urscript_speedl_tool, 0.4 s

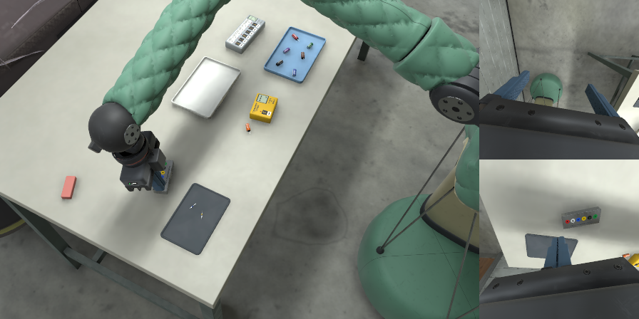R -170 849 452, 22 97 -2, 7 0 100, 1. L 277 686 -1, 0 100 0, -80 0 59, 110. Camera 922, 0 86 52, 100 0 0

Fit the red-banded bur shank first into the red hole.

speedl(in_tool([0.050, 0.044, 0.016, 0.05, -0.91, 0.06]), a=5) # right
rq_move(252) # right
speedl(in_tool([0.000, 0.000, 0.000, 0.00, 0.00, 0.00]), a=5) # left
rq_move(0) # left
